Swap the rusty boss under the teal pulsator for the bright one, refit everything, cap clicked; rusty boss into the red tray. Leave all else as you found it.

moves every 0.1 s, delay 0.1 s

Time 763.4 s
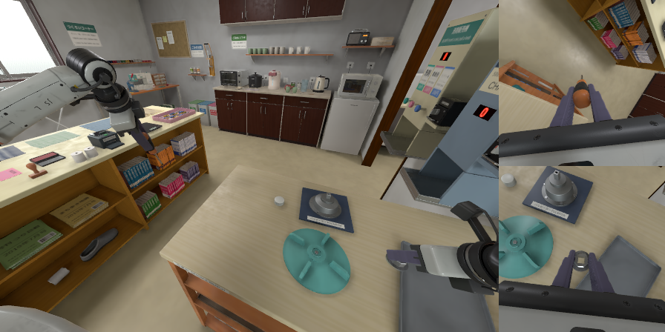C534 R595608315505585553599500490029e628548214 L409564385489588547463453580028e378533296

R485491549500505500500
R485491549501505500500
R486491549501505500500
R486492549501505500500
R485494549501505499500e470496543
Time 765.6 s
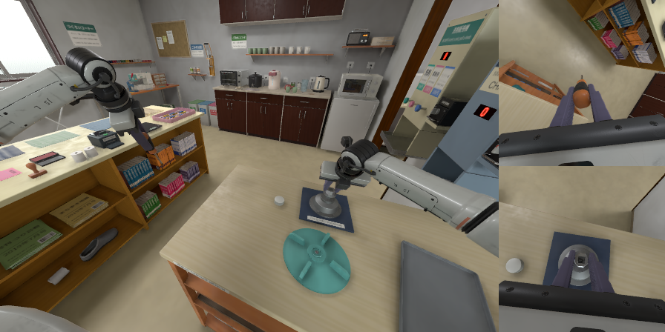C534 R577606375517585550595500468029e590548270 L409564385490588547463453580028e378533296

R500504500
R500505500
R500507500
R500508500
R501508500
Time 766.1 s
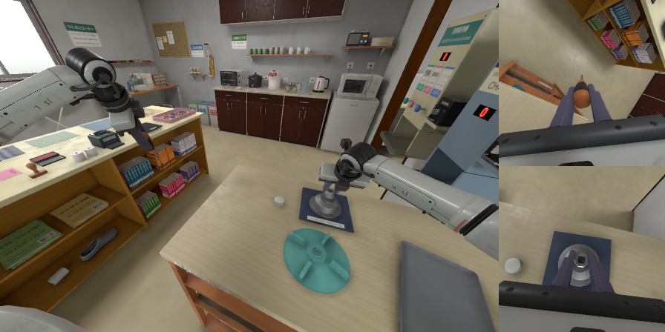C534 R576608375517584551595500468029e590549271 L409564385490588547463453580028e378533296

R501509500
R501509500
R501509500
R501509500
R501509500
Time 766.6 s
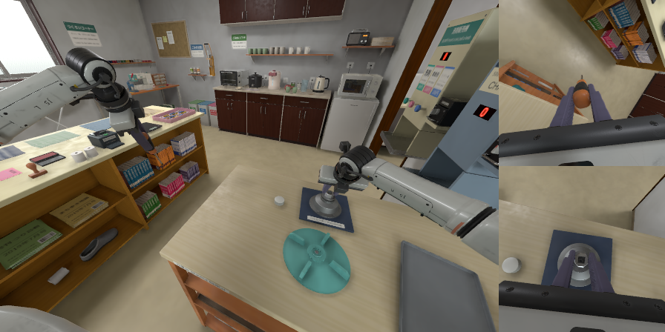C534 R576610375517584551595500468029e590551271 L409564385490588547463453580028e378533296

R501509500
R501509499
R501509499
R501511499
R501513499
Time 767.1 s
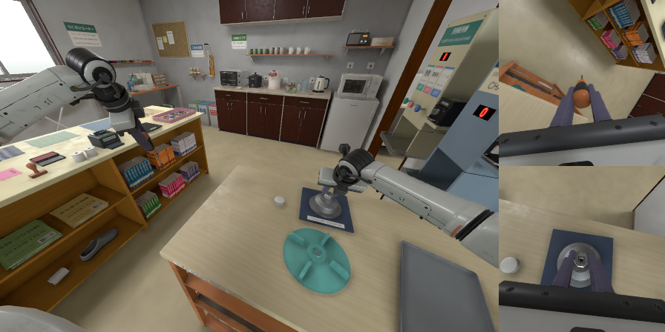C534 R577612376517584551595500468029e590552271 L409563385490588547463453580028e378533296

hold
hold
R501507499
R500502499498501501517
R500501500
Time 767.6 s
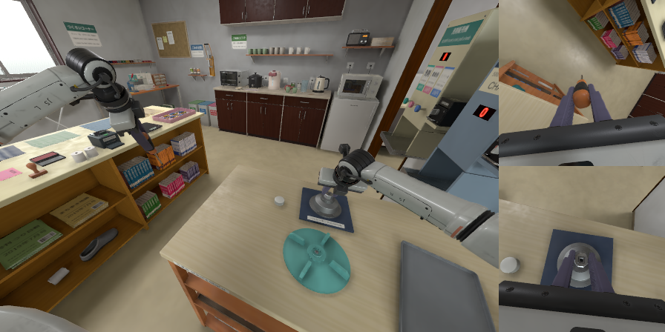C534 R577611375517584551595500468029e590552270 L409564385490588547463453580028e378533296

hold
hold
hold
hold
R500498499
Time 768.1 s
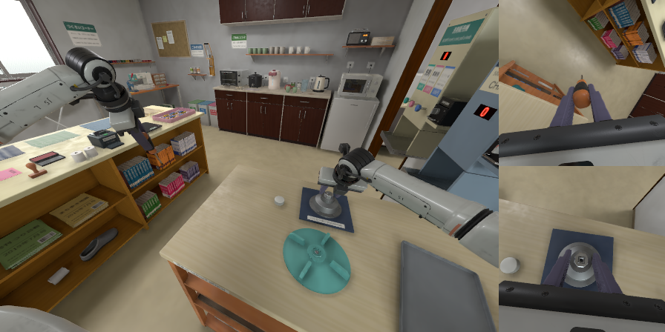C534 R576612375517585550595500467046e590551270 L409564385490588547463453580028e378533296

R500495500
R500490499
R497486494500499500500
R494484487500497500520
R488487476499495500500
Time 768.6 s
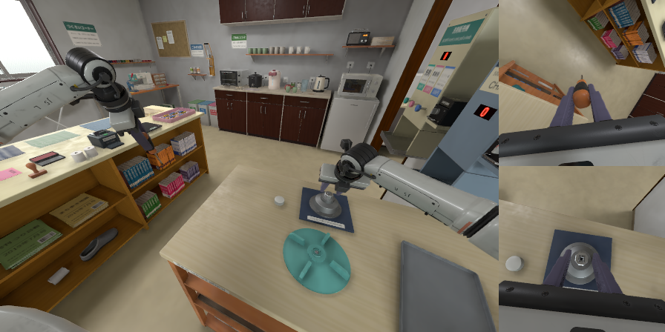C534 R575607373517585551595500469046e591550270 L409564385490588547463453580028e378533296

R482492466499493500500
R478497459499492500500
R477502455499491500500
R477505455498491501500
R477507457498492501500
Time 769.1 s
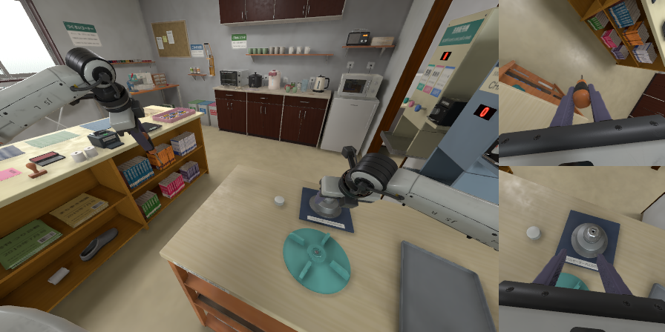C534 R565604353509585552598500483066e604549260 L409564385490588547463453580028e378533296

R477510458498492500500
R478512459498492500500e512502486
R480511462499492501500
R482510467499493501500
R487509476498495500500
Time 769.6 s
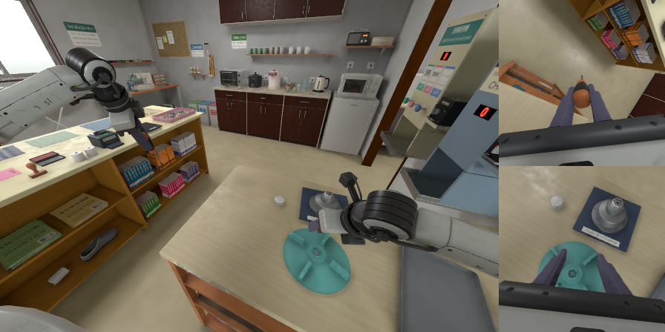C534 R553609331501586552600500498066e612551251 L409564385490588547463453580028e378533296

R492505485499497500500
R496502493
R499501498
hold
hold
R500505500
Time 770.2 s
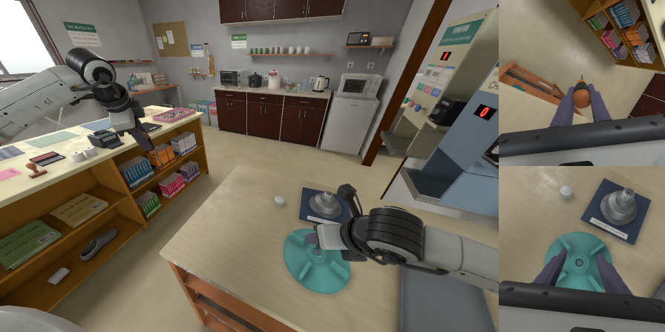C534 R550611325499586551600500501066e613553249 L409564385490588547463453580028e378533296

R500511499
R499518499
R499523500
R499523500
R500519500
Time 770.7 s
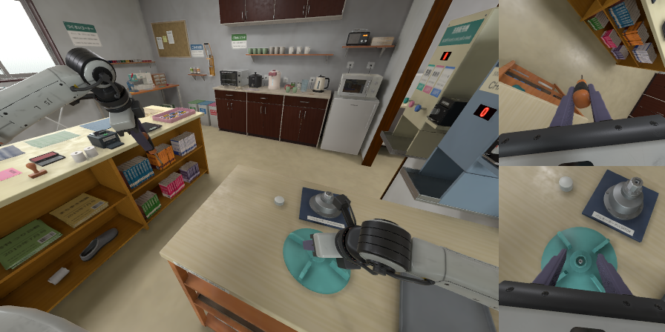C534 R550620325499586550600500501066e612557249 L409564385490588547463453580028e378533296

R500513500
R500507500
R500503500
R500501500
hold
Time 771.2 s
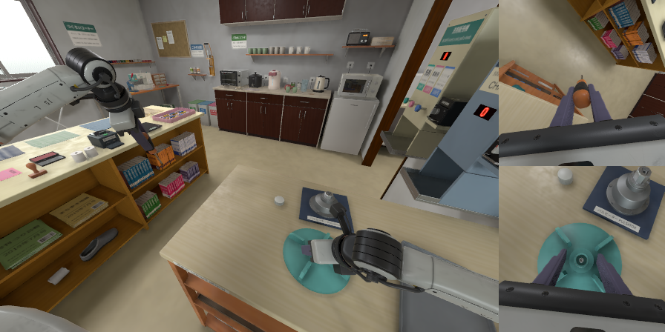C534 R550625325499586551600500501066e612560248 L409564385490588547463453580028e378533296

R500500500500500500460
R500500500500500500460
R500500500500500500460
hold
hold
R500500500500500500460
R500500500500500500490
R500500500500500500490
R500500500500500500490
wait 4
R500495500
R501490500
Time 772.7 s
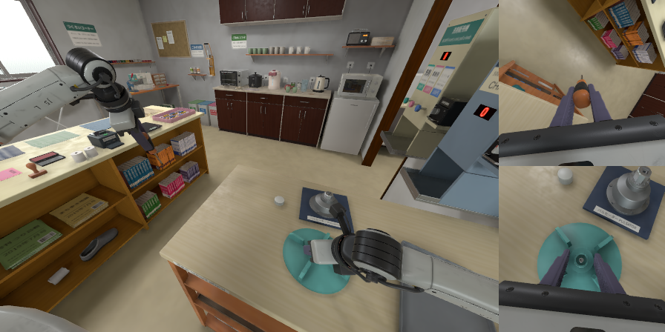C534 R549625325499586551600500501053e612560248 L409564385490588547463453580028e378533296

R502481503500501500500e501487504
R504473508500502500500
R507467515500503500500
R512465522500504500500
R515467528500505500500
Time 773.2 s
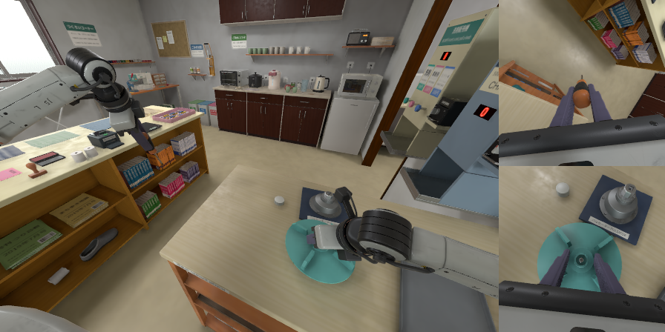C534 R552613329501586550600500498053e612554250 L409564385490588547463453580028e378533296

R517472532500506500500
R519481537500507500500
R522489542501508499500
R524495545501509499500
R525498546501509500500
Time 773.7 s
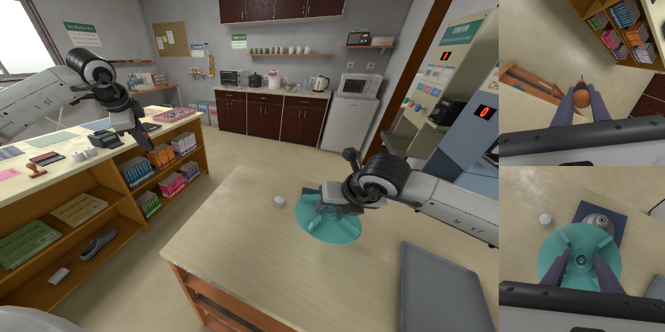C534 R562600347507587549599500486053e607547258 L409564385489588547463453580028e378533296

R525500546501509500500
R524500544501509499500
R519502537502507499500
R514505527502505499500
R509506515501503499500
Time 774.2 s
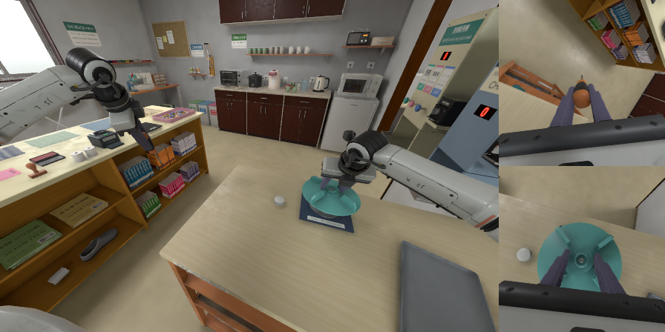C534 R574601371514587547596500471053e593546269 L409564385489588547463453580028e378533296

R504505506
R501503502
hold
hold
R500500499
R500501499
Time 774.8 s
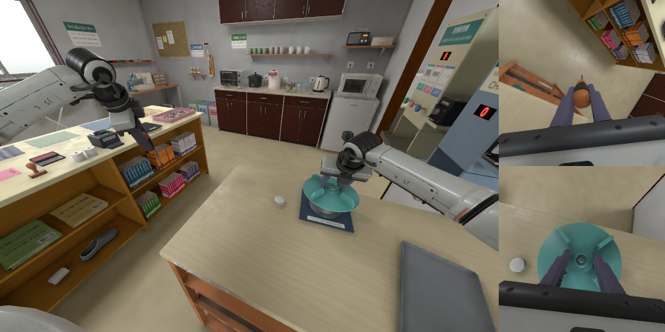C534 R576603375516586548595500468053e588547272 L409564385490588547463453580028e378533296

R500502499500501500500
R500503499
R500504500
R500504500
R500505500
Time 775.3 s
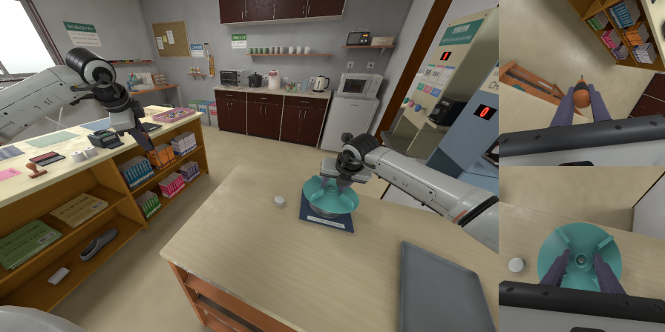C534 R576604375517586547594500467053e589547272 L409564385490588547463453580028e378533296

R500505500
R500504500
hold
hold
hold
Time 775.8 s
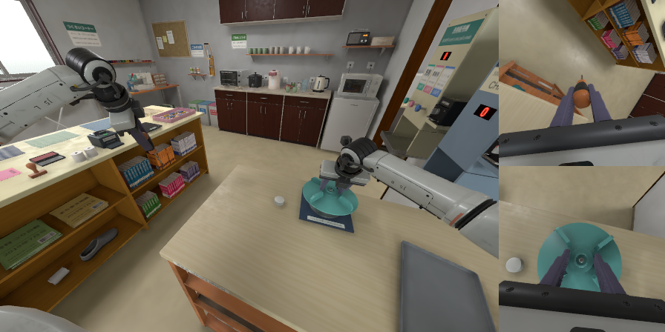C534 R576607375517586547594500467053e588548272 L409564385490588547463453580028e378533296

R500500500
hold
R500502500
R500503500
R500503500
R500503500
R500503500
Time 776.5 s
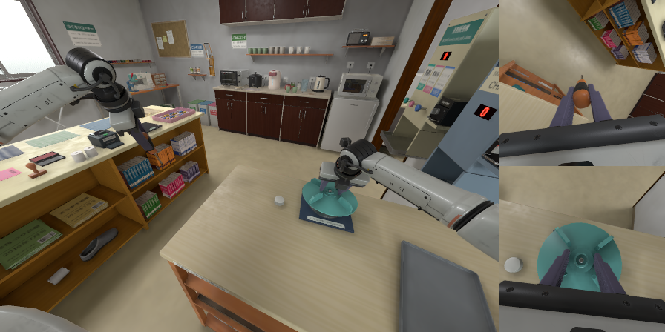C534 R576608375517586547594500467053e588549271 L409564385490588547463453580028e378533296

R500504500
R500503500
hold
hold
R500501500
R500500500500500500513
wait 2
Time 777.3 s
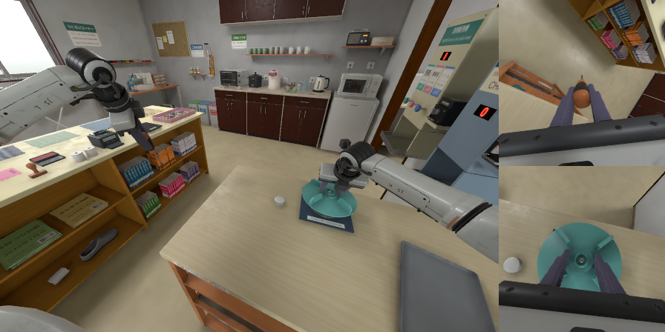C534 R576609375517586548594500467053e588550272 L409564385490588547463453580028e378533296

hold
hold
R500496500
R500491500
R500484499
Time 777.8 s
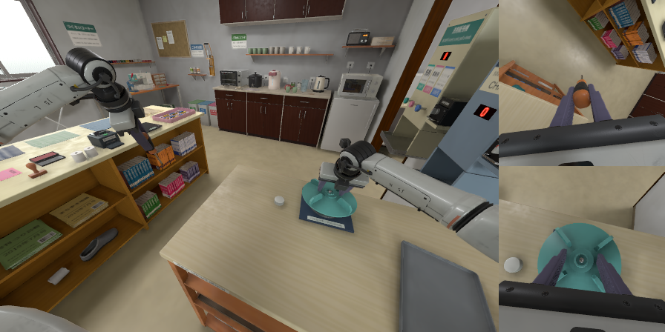C534 R576608375517586548594500467066e588549271 L409564385490588547463453580028e378533296

R501477498
R504472495500499500500
R507471492500498500500
R511471488499497501500
R514471485499497501500
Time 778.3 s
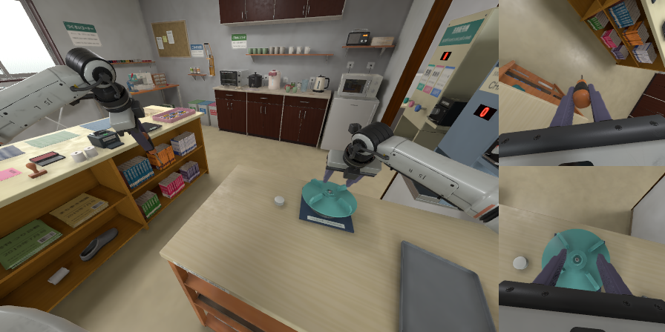C534 R579594372516586548595500469066e592544270 L409564385490588547463453580028e378533296

R515472483500497500500
R515473483500496500500
R514475484499496500500
R512478486499497500500
R508484490
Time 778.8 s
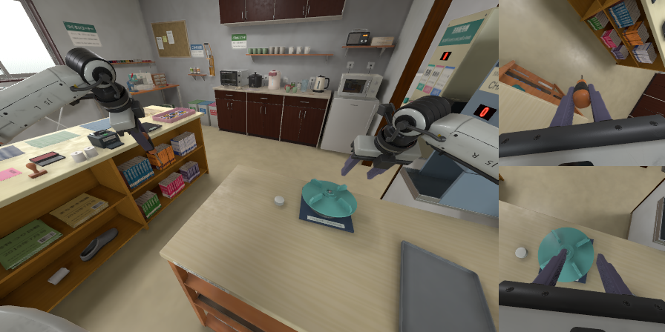C534 R586579364512587549597500476066e603538262 L409564385490588547463453580028e378533296

R505490494500499500500
R502496497
R501499499
hold
hold
B500500499
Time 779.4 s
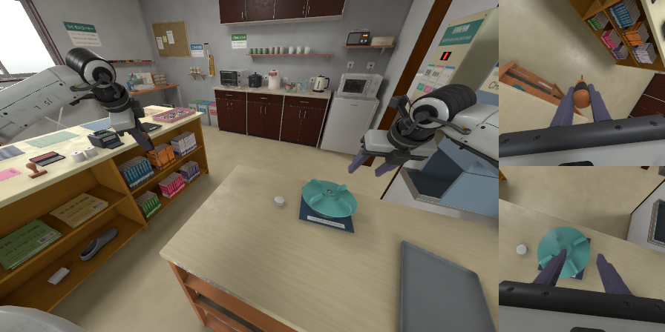C534 R589576361511587549597500477066e606536260 L409564385490588547463453580028e378533296

B500500494
B500500486
B500500475
L501500501 B500500465
R502500499 L502500501 B500500456
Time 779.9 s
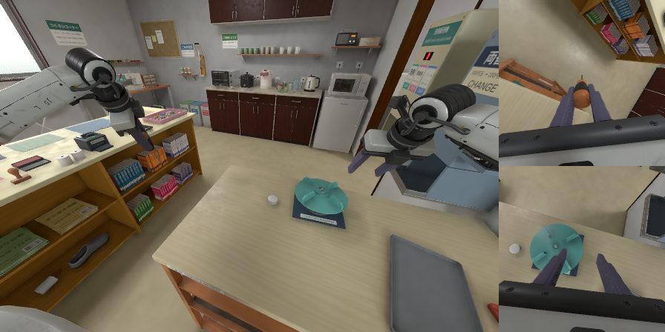C534 R589576361511587549597500477066e605536261 L409564385490588547463453580028e377533294

B500500447
L501499500 B500500440
B500500434
B500500429
R501500499 L501499500 B500500425
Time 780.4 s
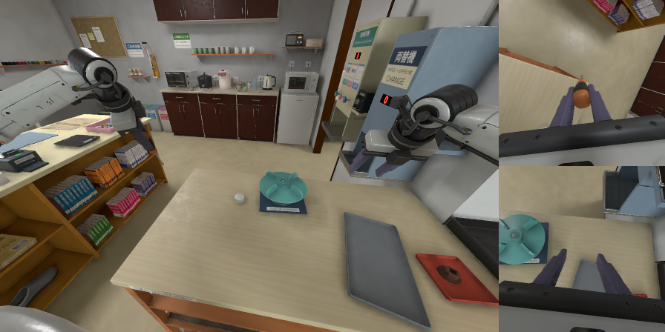C534 R589576361511587549597500477066e605536262 L409564386490588546463453580028e376533293

B500500423
B500500422
R500500500 B500500423
B500500425
B500500428
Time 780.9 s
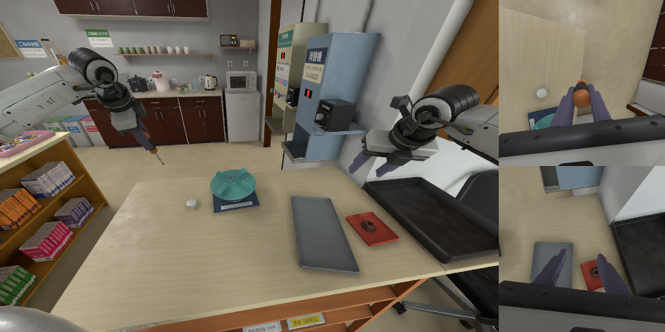C534 R589576361511587549597500477066e605536262 L409564386489588546463453580028e376533293

B500500433
B500500440
R499500500 L499500499 B500500447
B500500454
B500500463
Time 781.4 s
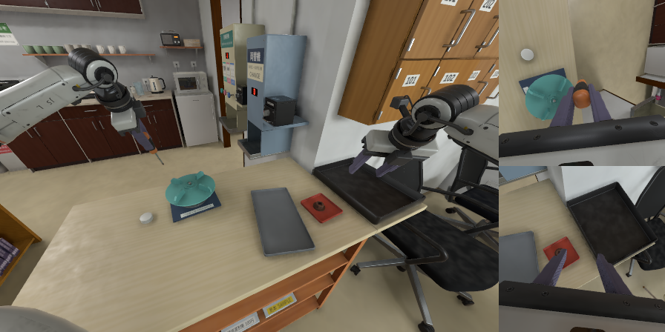C534 R589576361511587549597500477066e605536261 L409564386489588547463453580028e377533294

R499500501 L499500500 B500500474
B500500484
R498500501 L497500499
hold
hold
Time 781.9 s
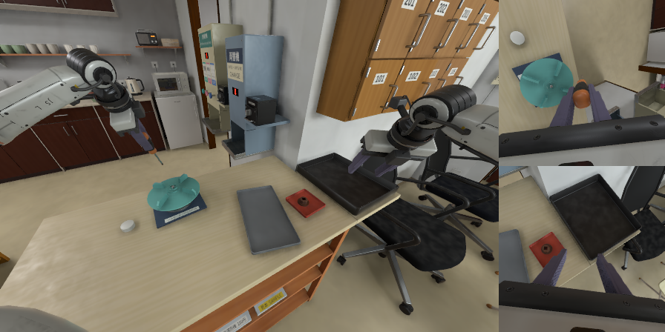C534 R588576361511587549597500477066e606536259 L409564385489588547463453580028e378533296

L501499500
hold
hold
hold
L501499499499499499500
L503498498497498498500
